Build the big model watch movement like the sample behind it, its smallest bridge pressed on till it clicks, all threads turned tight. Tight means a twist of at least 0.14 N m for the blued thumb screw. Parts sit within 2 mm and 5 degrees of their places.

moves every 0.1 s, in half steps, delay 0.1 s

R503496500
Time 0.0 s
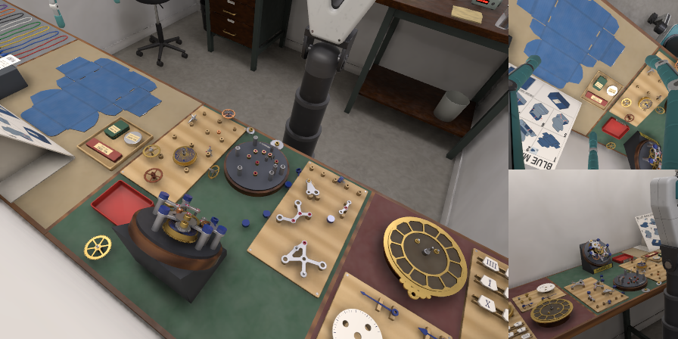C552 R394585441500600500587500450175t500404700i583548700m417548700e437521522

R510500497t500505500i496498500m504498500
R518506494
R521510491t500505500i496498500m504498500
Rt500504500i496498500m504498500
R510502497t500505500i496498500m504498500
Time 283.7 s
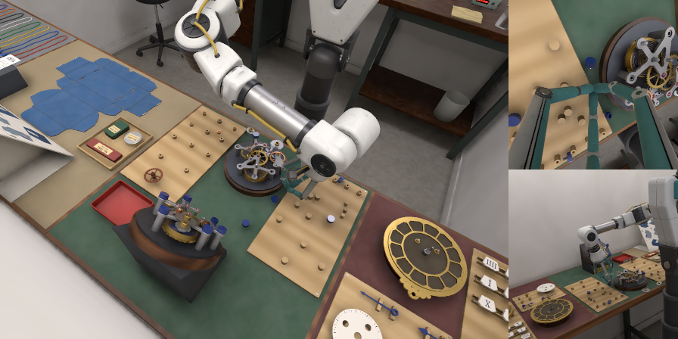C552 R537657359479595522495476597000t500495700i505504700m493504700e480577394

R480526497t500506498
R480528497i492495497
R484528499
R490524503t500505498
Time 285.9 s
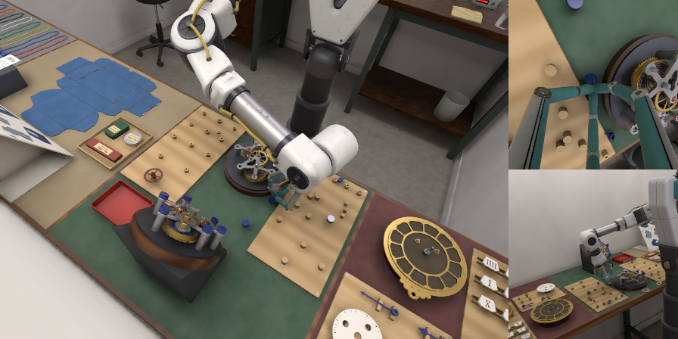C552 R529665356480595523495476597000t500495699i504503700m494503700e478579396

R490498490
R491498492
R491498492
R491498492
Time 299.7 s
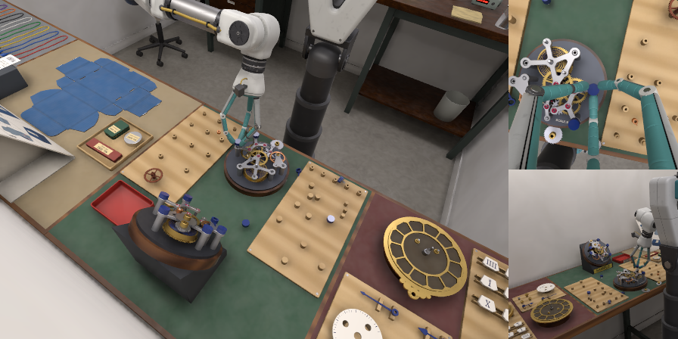C552 R500648391487594469434516574016t500486699i513507699m488507700e430570452

R504506502
R504506502
R501506502
R503506500
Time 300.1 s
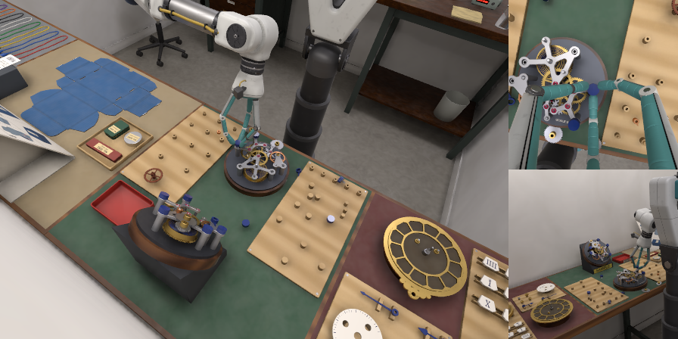C552 R500649392488595470435516574016t500486699i513507699m488507699e430570453

R503506500
R503506500
R503504500
hold
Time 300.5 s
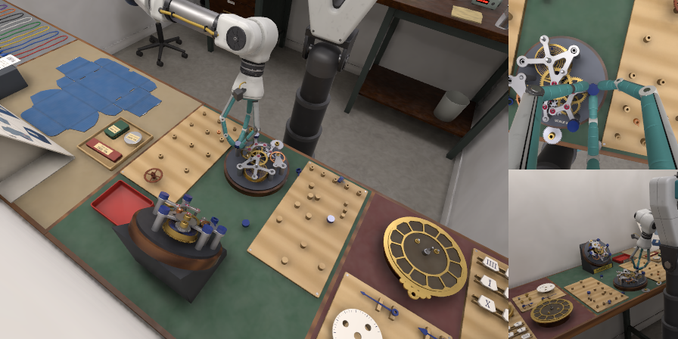C552 R500651392488595470435516574016t500486699i513507699m488507699e430571453

hold
Rt500506498i492495497m507496498
Rt500502499i497498499m502499499
Rt500499500i501500500m499500500
Rt500499500i501501500m499501500
Rt500498500i502501500m498501500
Rt500498500i502501500m498501500
Rt500498500i502501500m498501500
Rm498502500
Rt500499500m498501500
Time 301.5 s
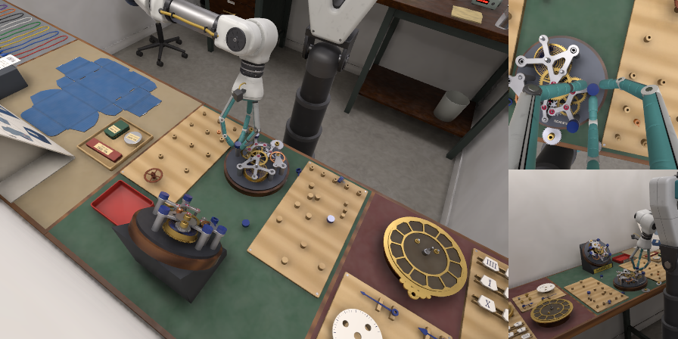C552 R500651392488595470435516574024t500481700i517509700m485508699e430571453

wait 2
R500498497512500496500
R500496493522500493500i500501500
R499494488531500488500m500501500
R499494488536500488500
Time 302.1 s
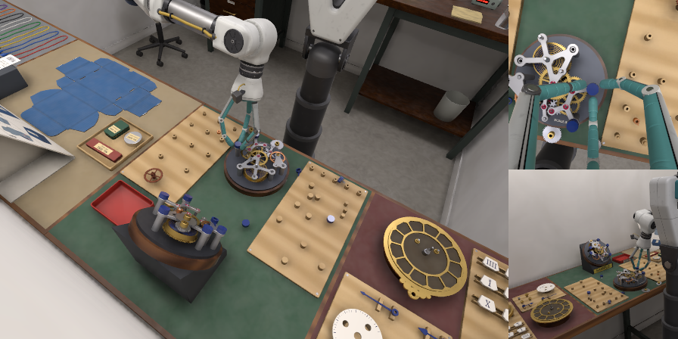C552 R500651392490596474435513575025t500481700i517509700m484509699e430570452

R499494488539500485500
R500494490537492486500
R501496492527456492500
R502496496515414496500
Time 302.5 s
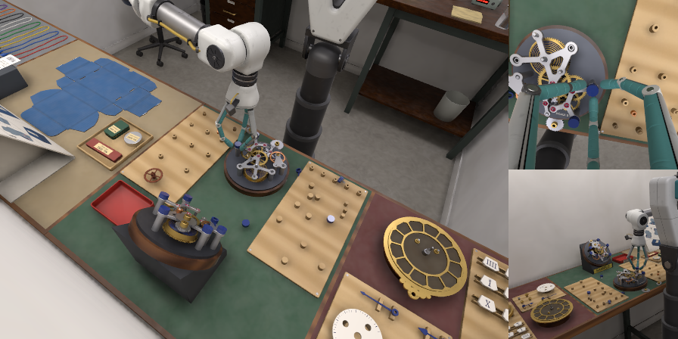C552 R500651391497600493435503576026t500481700i517510700m484510699e431569447

R502496499506378498500
R503496500502360499500
R503496500500354500500
R503496500500352500500
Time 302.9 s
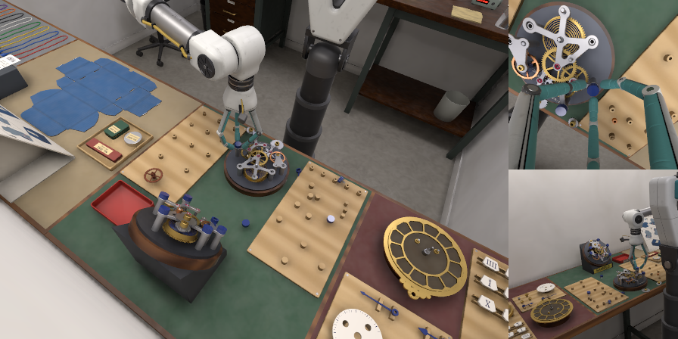C552 R500651391500600500405500532026t500481700i517510700m484510699e431566445

R503496500500352500500e493466490
R504496502500352500500
R503496500498352501500
R503496500498352501500
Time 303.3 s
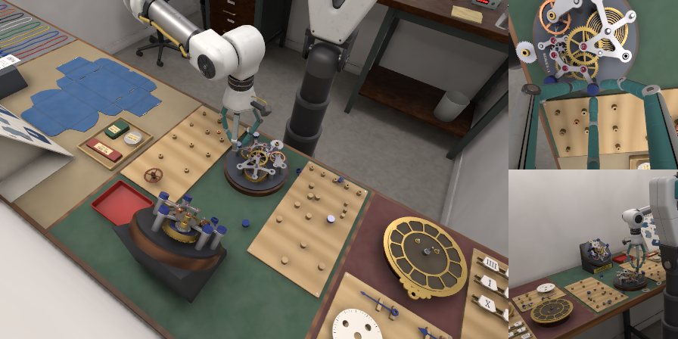C552 R500650391500600500411500455026t500481700i517510700m484510699e430561442

R501498502500352500500
R503498500500352500500
R503500500500352500500e497466490
R503500500500352500500
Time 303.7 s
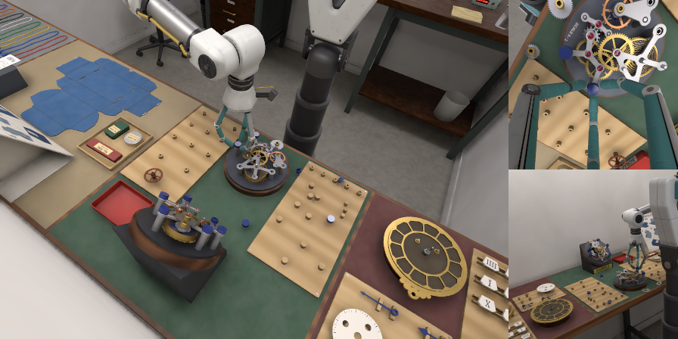C552 R500650391500600500470500405026t500481700i517510700m484510699e430557441

R503500500500356500500
R504500502500362500500t500501500i499499500m500499500e502462483
R508500501500388500500t500505500i496497500m504497500e509414456
R510502500500420500500
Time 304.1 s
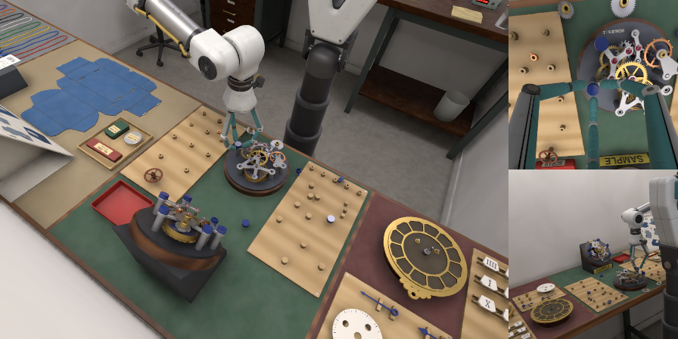C552 R500650391501600500546500411026t500481700i517510700m484510699e430552438

R503500500500452500500t500505500i496497500m504498500
R497500500t500501500i495498500m500501500e546352425
Ri495498500
R496498501500498503500t500501499i495498500m499500500
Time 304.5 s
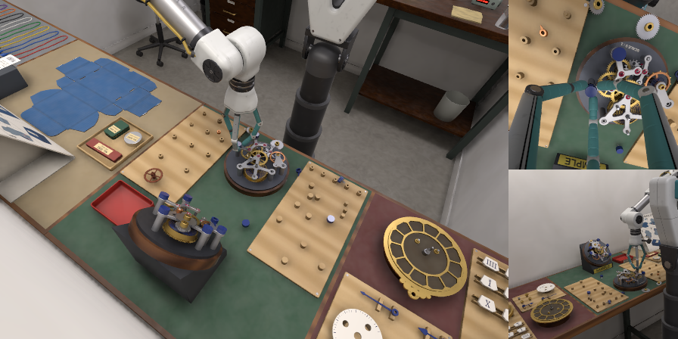C552 R501651391501600500574499433018t500483700i511506700m486508700e434531426

Rt500508498i492495497m507495498
Rt500515495i483490492m517490494
Rt500520492i474484486m525486489
Ri473484486
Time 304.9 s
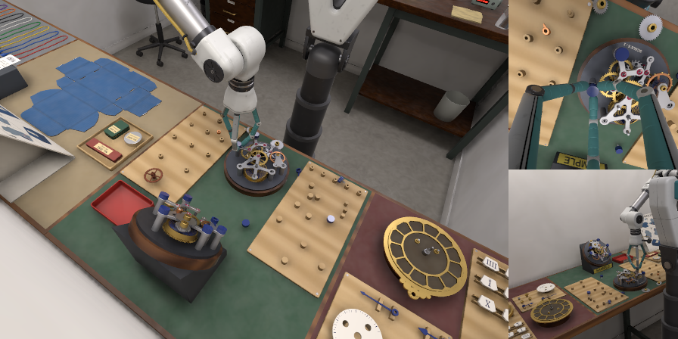C552 R500651391500600500575500434015t500486699i511507700m488508699e437525423

R502496499500516500500t500518493m523485489
R502496499500556500500i475485488
R502496499500598500500t500517494e478540530
R500496500500626500500
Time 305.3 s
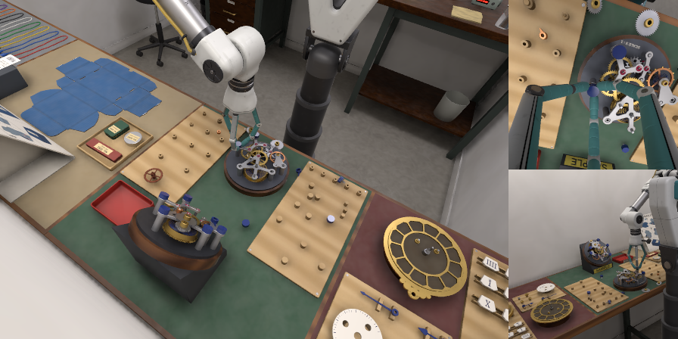C552 R500651391500600500565500424014t500487699i511506700m489508699e437525423

R500496500500640500500
R501496502500644500500t500516495i477487489m520487491
R501496502500646500500t500517494i474486488m522485490
R501496502501646502500i473486487
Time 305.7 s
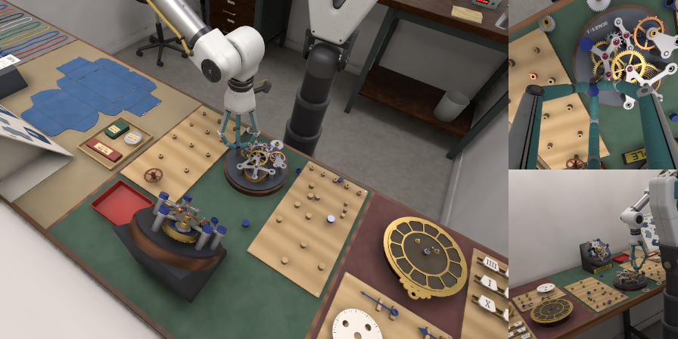C552 R500651391501600500497500400014t500486699i511506700m489508699e434532427

R501496502501646502500e488524517
R501496502501644502500i474486487
R501496502500644500500
R502496503500644500500
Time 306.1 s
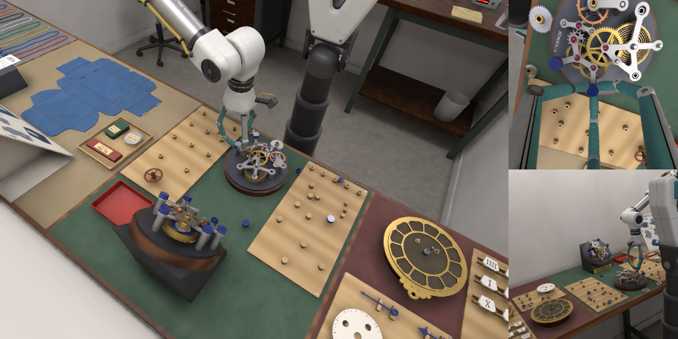C552 R500651391500600500428500431014t500486699i511506700m489508699e432536429

R502496503500644500500e492522519
R502496503500644500500
R504496502500646500500
R504496502500646500500
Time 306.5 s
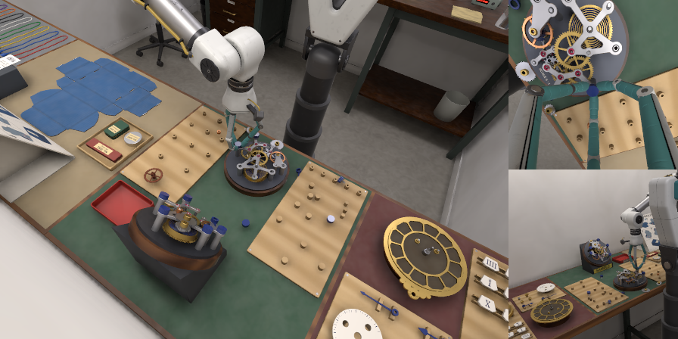C552 R500651391500600500400500501014t500486699i511506700m489508699e431540432

R504496502500646500500t501513496i479489491m517489493e495524516
R504496502501644502500i478489490m518489492
R504496502501644502500m517489493
R504496502500644500500t501515495i475488488m519488491
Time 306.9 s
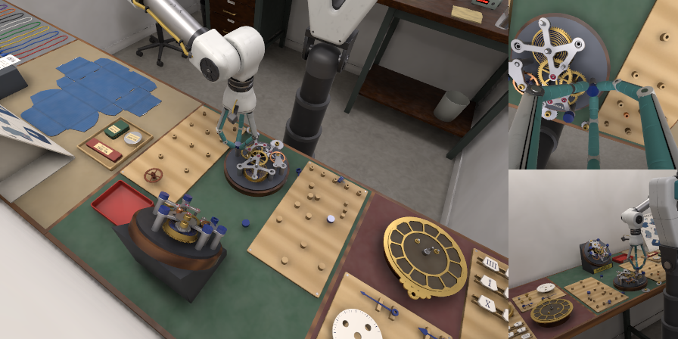C552 R500651391500600500430500571014t500486699i511506700m489508699e430544434

R503496500500644500500t501517494i473486487m521486490e496524518
R503496500500644500500t501516495i474487488m521487491
R504496499500646500500t501513496i478489490m517490493
R504496499500646500500t501512496i479490490m516490493
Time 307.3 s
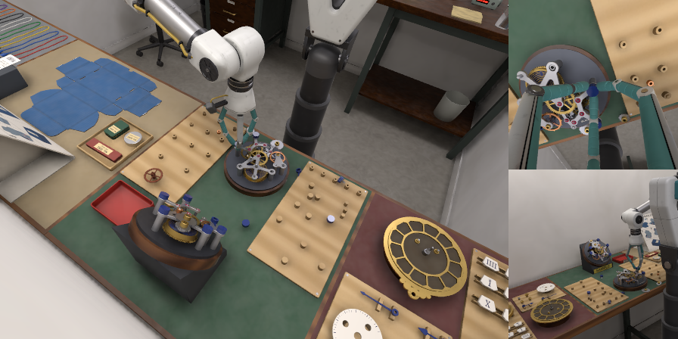C552 R500651391500600500499500600014t500486699i510506700m488508699e430548436

R504496499500646500500t501511496e497526520
R504496499500644500500t501513496i477488489m518488492
R504496499501644502500t501513496m518489492
R504496499501644502500t501513496m519489492e496524518
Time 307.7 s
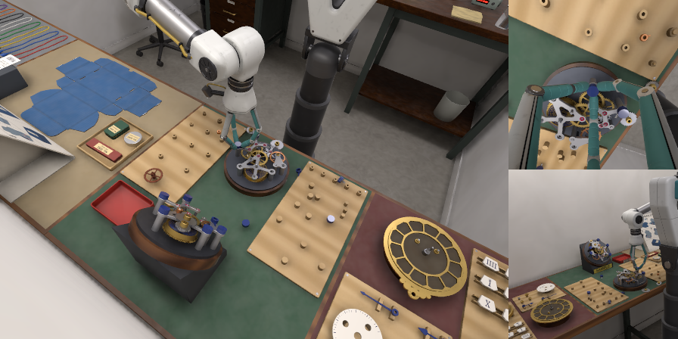C552 R500651391500600500570500571014t500486699i511507699m488508699e430553438

R502496499500644500500t501515495i475486488m521487491
R502496499500644500500t501517494i472485486m523486489
R502496499498632501500t500510496i483491492m514491494e497520520
R502496499500602500500t500502499i497499499m502498499
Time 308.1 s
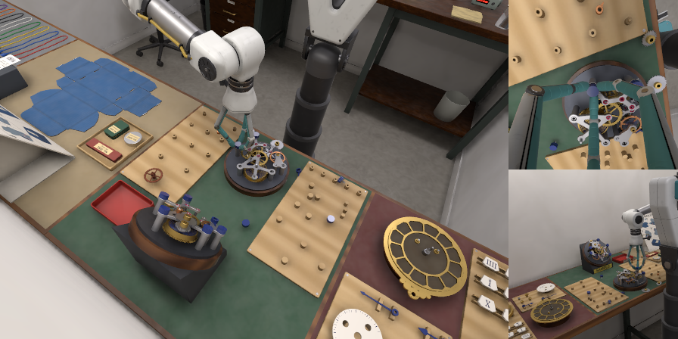C552 R500651391501600500600499502014t500486699i511506699m489508699e430557440

R502496499500568500500t500499500i501500500m499500500
Rt500498500i501501500m498501500
Rt500498500m498501500
Rt500497500i500501499m497501500
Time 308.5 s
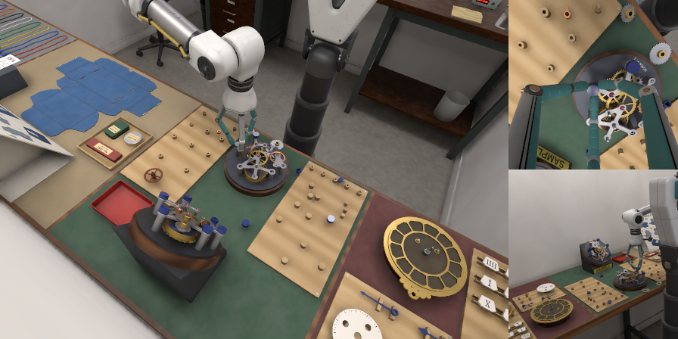C552 R500651391501600500594499466019t500484699i514508700m487509699e430559442

Ri501501499m498501500
Ri502501499
Ri501501500
R503498500501484502500i502501500m499500500
R503498500500444503500
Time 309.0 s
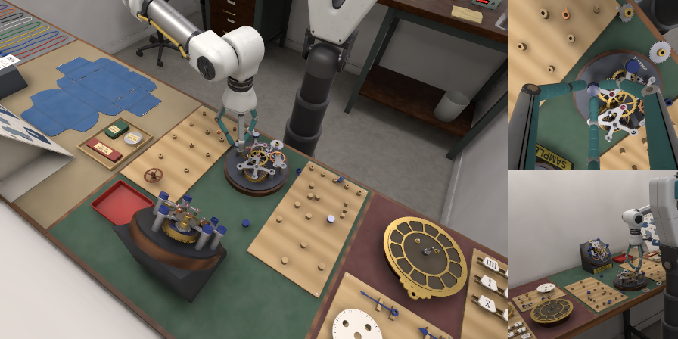C552 R500651391501600500594499465024t500481699i515509699m485510699e430559442

R503498500498404501500
R504496502500374500500t500499500e495470494
R504496502500362500500m499500500
R504496502500358500500
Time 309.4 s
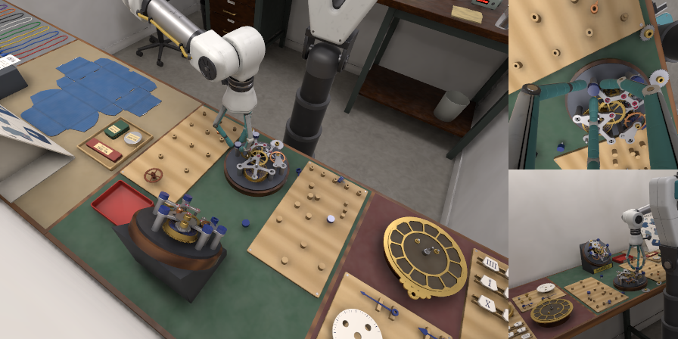C552 R500651391500600500599500513026t500481699i517510699m484510699e430558441

R503496500500356500500
R501496502500356500500e498468491
R501496502500356500500
R503496500498356501500
